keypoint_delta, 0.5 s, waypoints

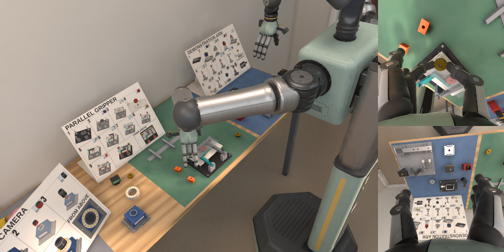R 312 755 1345, 0 100 0, -70 0 -72, 126, tips 0 -75 145, 23 74 147, 0 74 147, -23 74 147. L -86 1022 954, 0 100 -1, 0 1 100, 19, tips 0 18 144, 23 -78 146, 0 -18 145, -23 -77 145. Base. Camera 1098, -6 67 74, 100 9 0

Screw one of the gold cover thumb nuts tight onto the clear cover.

R500500499i500500500m500500500r500500500 L501500501508500482494501516t500471484i500500500m500543473r500500500 B500500500
